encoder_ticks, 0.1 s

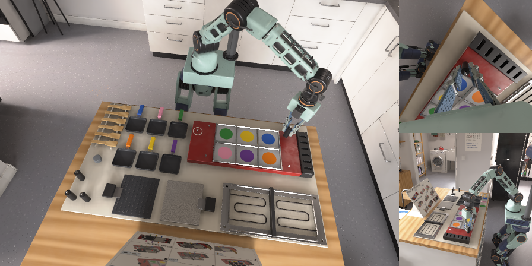R joints -27 39 33 84 -22 65 -78, 396 419 88, -1 0 -100, 61 79 0, 21. Torso joints 353. Base. Camera 1036 79 892, -57 -5 -82, -13 99 4
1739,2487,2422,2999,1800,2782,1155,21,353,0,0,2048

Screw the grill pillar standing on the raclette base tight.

1689,2470,2347,2999,1850,2773,1453,13,353,0,0,2048
